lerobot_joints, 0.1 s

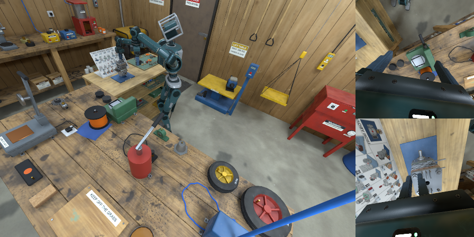R joints 78 41 -63 74 -105 105 167, 556 -296 1086, 0 0 -100, -66 75 0, 16. L joints 151 56 -118 87 -59 115 -150, 390 357 1351, 0 0 -100, 0 100 0, 110. Torso joints 486. Base. Camera 433 1571 1887, -26 -67 -69, -96 25 12
{"right_j1.pos": 77.8, "right_j2.pos": 41.1, "right_j3.pos": -62.9, "right_j4.pos": 74.1, "right_j5.pos": -104.7, "right_j6.pos": 105.3, "right_j7.pos": 167.3, "right_grip.pos": 15, "left_j1.pos": 150.9, "left_j2.pos": 56.0, "left_j3.pos": -118.4, "left_j4.pos": 87.2, "left_j5.pos": -58.7, "left_j6.pos": 115.1, "left_j7.pos": -149.8, "left_grip.pos": 100, "t1.pos": 486.2, "forward.pos": 0.0, "left.pos": 0.0, "turn_left.pos": 0.0}

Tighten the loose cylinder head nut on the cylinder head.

{"right_j1.pos": 78.9, "right_j2.pos": 41.4, "right_j3.pos": -64.0, "right_j4.pos": 74.2, "right_j5.pos": -103.6, "right_j6.pos": 105.0, "right_j7.pos": 145.6, "right_grip.pos": 17, "left_j1.pos": 151.0, "left_j2.pos": 56.1, "left_j3.pos": -118.4, "left_j4.pos": 87.4, "left_j5.pos": -58.7, "left_j6.pos": 115.2, "left_j7.pos": -149.8, "left_grip.pos": 100, "t1.pos": 486.2, "forward.pos": 0.0, "left.pos": 0.0, "turn_left.pos": 0.0}
